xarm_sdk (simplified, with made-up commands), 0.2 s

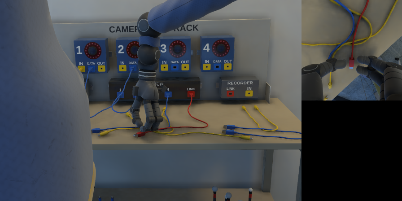R 655 -319 824, -10 11 -99, -88 -47 4, 25, tips 0 -25 159, 15 23 160, -15 23 160. Camera -501 -284 1294, 95 -5 -30, -6 -100 -3
arm.set_servo_cartesian([654.5, -319.0, 824.4, 177.8, 8.3, -62.5])
arm.set_gripper_position(142)
arm.move_thumb(0.0, -24.7, 158.6)
arm.move_index(15.2, 23.1, 159.9)
arm.move_middle(-15.2, 23.2, 160.0)

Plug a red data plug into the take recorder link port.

arm.set_servo_cartesian([655.5, -319.9, 818.9, 177.8, 8.3, -62.5])
arm.set_gripper_position(141)
arm.move_index(15.2, 22.9, 159.9)
arm.move_middle(-15.2, 23.9, 160.2)
